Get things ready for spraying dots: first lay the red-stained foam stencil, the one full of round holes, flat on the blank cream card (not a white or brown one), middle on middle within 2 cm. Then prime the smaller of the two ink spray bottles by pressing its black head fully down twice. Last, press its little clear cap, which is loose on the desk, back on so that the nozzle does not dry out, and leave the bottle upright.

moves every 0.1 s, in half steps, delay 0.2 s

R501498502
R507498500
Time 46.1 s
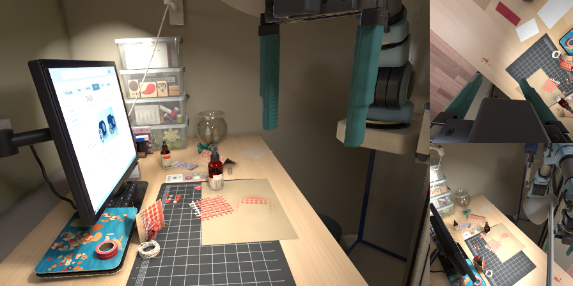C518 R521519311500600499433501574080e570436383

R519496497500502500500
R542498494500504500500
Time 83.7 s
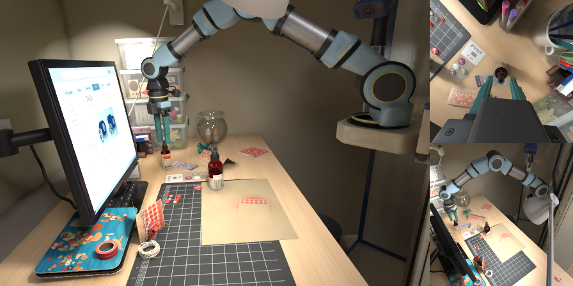C518 R450570471500600500430500571036e526466447

R506438506
R510442508
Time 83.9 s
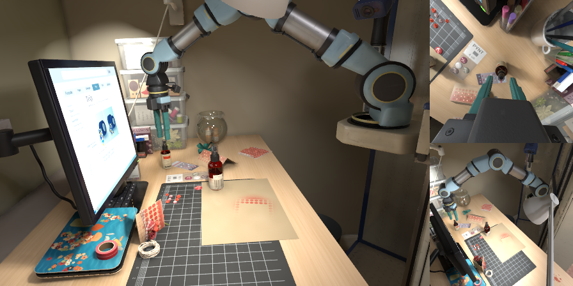C518 R450565471500600500430500571036e527465447

R511456509
R507472507
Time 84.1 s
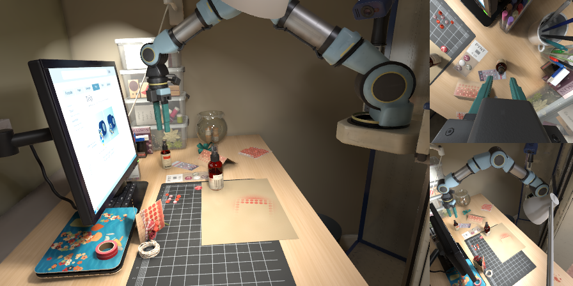C518 R451559472500600500430500571036e529462447

R504488502
hold
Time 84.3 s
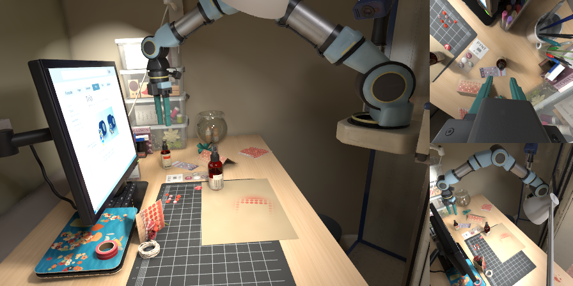C518 R452555473500600500430500571036e531460447

hold
hold
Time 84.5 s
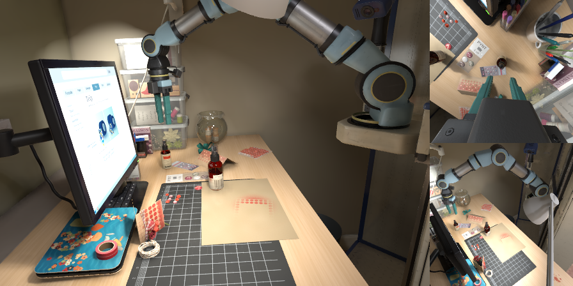C518 R452554473500600500430500571036e532459447

hold
hold
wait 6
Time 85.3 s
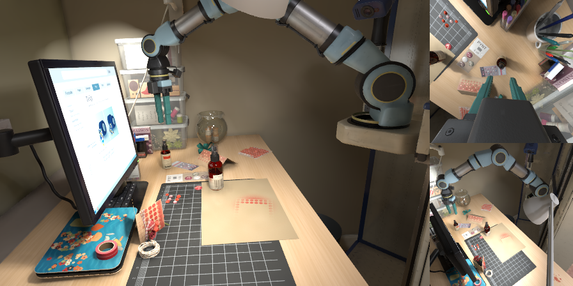C518 R452554473500600500430500571036e532459447

hold
hold
